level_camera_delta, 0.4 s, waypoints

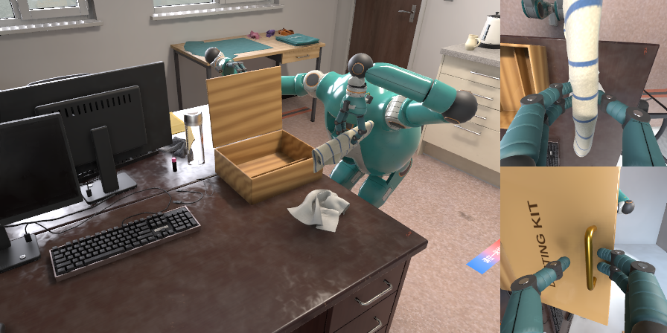R -29 474 1467, 55 22 -81, 12 -98 -18, 40, tips 0 -29 145, 12 28 146, -12 28 146. L 326 546 1117, -1 100 0, 55 0 -83, 23, tips 0 22 145, 12 -19 147, -12 -16 147. Base. Camera 810, 0 51 86, 100 -1 0

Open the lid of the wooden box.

R464493577515500510499t500500500i500500500m500500500 L500500500500500500485t500479492i500517494m500516494
